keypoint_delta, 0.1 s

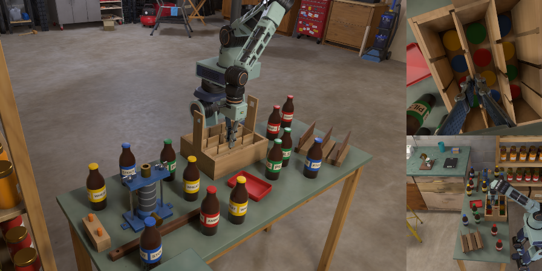R 142 692 1184, 1 100 0, -61 0 79, 5. Base. Camera 779, 2 49 87, 100 -5 0

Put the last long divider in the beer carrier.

R500500499512500486488500518 B500500500
